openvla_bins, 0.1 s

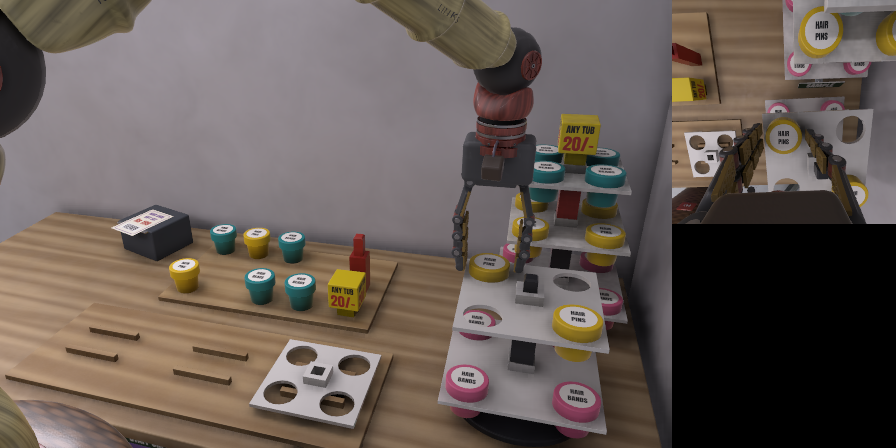R 226 46 841, 4 90 44, 95 9 -29, 68. Base. Camera 618, -4 -90 -43

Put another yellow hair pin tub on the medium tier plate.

128 123 125 128 128 128 132 128 128 128
